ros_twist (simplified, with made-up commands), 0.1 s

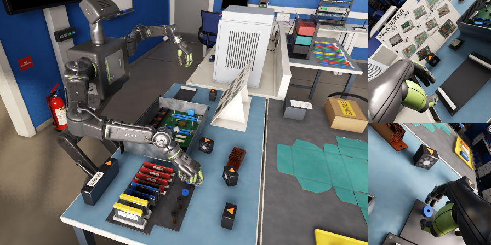R 628 -394 26, 1 -1 -100, 100 0 1, 35, tips 15 22 124, 23 72 125, 7 73 125, -10 40 66, -21 39 60. L 350 403 192, 0 -1 -100, -96 26 0, 23, tips 15 -28 124, 24 -66 126, 6 -66 125, -10 -40 66, -21 -40 59. Base. Camera 787 -1040 745, -23 80 -56, 95 30 3

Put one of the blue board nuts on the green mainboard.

right_twist: {linear: {x: 0.000, y: 0.000, z: 0.000}, angular: {x: 0.00, y: 0.00, z: 0.00}}
right_gripper: {position: 0.031}
right_thumb: {thumb_x: -0.001, thumb_y: 0.042, thumb_z: 0.000}
right_index: {index_x: 0.000, index_y: -0.041, index_z: 0.000}
right_middle: {middle_x: 0.000, middle_y: -0.050, middle_z: 0.000}
right_ring: {ring_x: 0.000, ring_y: 0.000, ring_z: 0.000}
right_little: {little_x: 0.000, little_y: 0.000, little_z: 0.000}
left_twist: {linear: {x: 0.000, y: 0.000, z: 0.000}, angular: {x: 0.00, y: 0.00, z: 0.00}}
left_gripper: {position: 0.024}
left_thumb: {thumb_x: 0.000, thumb_y: 0.000, thumb_z: 0.000}
left_index: {index_x: 0.000, index_y: 0.000, index_z: 0.000}
left_middle: {middle_x: 0.000, middle_y: 0.000, middle_z: 0.000}
left_ring: {ring_x: 0.000, ring_y: 0.000, ring_z: 0.000}
left_little: {little_x: 0.000, little_y: 0.000, little_z: 0.000}
cmd_vel: {linear: {x: 0.000, y: 0.000}, angular: {z: 0.00}}
